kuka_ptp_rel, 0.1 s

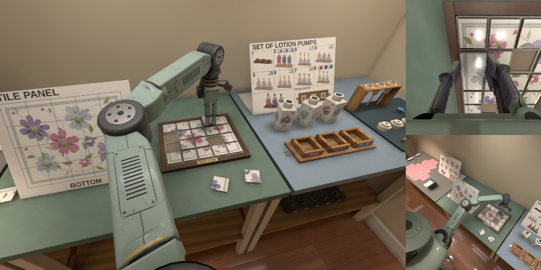R joints -17 98 86 67 84 97 40, 831 -183 49, 0 0 -100, -100 1 0, 47. Torso joints 597. Base. Camera 237 -19 512, 72 -17 -68, -23 -97 0

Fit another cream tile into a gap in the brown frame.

PTP_REL {A1 0.08, A2 -0.21, A3 0.16, A4 -0.08, A5 0.14, A6 -0.21, A7 0.04}
GRIP(43.6)
